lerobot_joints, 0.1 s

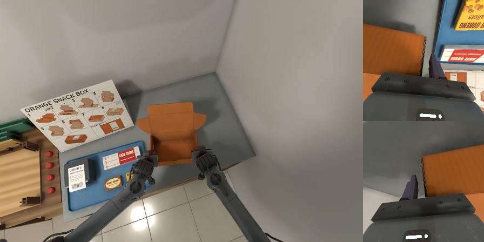R joints 3 11 -45 80 5 -51 26, 431 -36 69, 43 14 -89, -30 95 0, 32. L joints -17 16 -31 95 28 -52 27, 356 206 68, 43 14 -89, -30 95 0, 32. Torso joints 688. Base. Head 12 68. Camera 216 12 976, 37 8 -93, 21 -98 0
{"right_j1.pos": 3.4, "right_j2.pos": 10.8, "right_j3.pos": -45.2, "right_j4.pos": 80.3, "right_j5.pos": 4.9, "right_j6.pos": -51.1, "right_j7.pos": 25.5, "right_grip.pos": 34, "left_j1.pos": -16.9, "left_j2.pos": 15.8, "left_j3.pos": -31.0, "left_j4.pos": 95.1, "left_j5.pos": 28.0, "left_j6.pos": -51.9, "left_j7.pos": 26.9, "left_grip.pos": 34, "t1.pos": 688.0, "forward.pos": 0.0, "left.pos": 0.0, "turn_left.pos": 0.0, "pan.pos": 12.0, "tilt.pos": 67.9}

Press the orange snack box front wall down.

{"right_j1.pos": 2.7, "right_j2.pos": 12.8, "right_j3.pos": -50.0, "right_j4.pos": 75.7, "right_j5.pos": 12.0, "right_j6.pos": -37.9, "right_j7.pos": 25.7, "right_grip.pos": 32, "left_j1.pos": -17.3, "left_j2.pos": 15.5, "left_j3.pos": -34.6, "left_j4.pos": 88.3, "left_j5.pos": 33.5, "left_j6.pos": -38.4, "left_j7.pos": 27.8, "left_grip.pos": 32, "t1.pos": 688.1, "forward.pos": 0.0, "left.pos": 0.0, "turn_left.pos": 0.0, "pan.pos": 11.8, "tilt.pos": 68.0}
